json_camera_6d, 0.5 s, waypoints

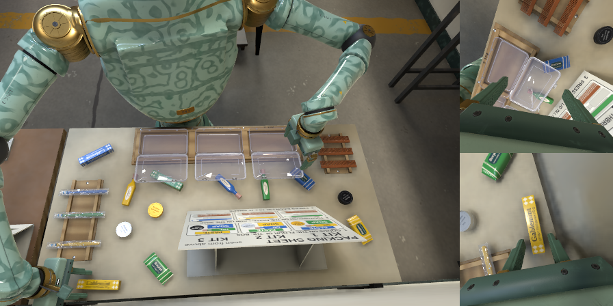R -400 359 764, 33 42 85, -1 90 -44, 45. L 205 -10 864, -6 45 89, 32 85 -41, 110. Base. Camera 883, 6 -45 -89
{"right": {"position": [-0.400, 0.359, 0.764], "rotation": [0.945, -0.136, -0.296, -0.010, 0.896, -0.444], "gripper": 0.045}, "left": {"position": [0.205, -0.010, 0.864], "rotation": [0.945, -0.264, 0.196, 0.323, 0.854, -0.408], "gripper": 0.110}, "base": [0.000, 0.000, 0.000]}

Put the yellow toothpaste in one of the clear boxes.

{"right": {"position": [-0.400, 0.362, 0.770], "rotation": [0.946, -0.136, -0.295, -0.011, 0.894, -0.448], "gripper": 0.012}, "left": {"position": [0.205, -0.011, 0.865], "rotation": [0.943, -0.268, 0.198, 0.328, 0.852, -0.408], "gripper": 0.110}, "base": [0.000, 0.000, 0.000]}
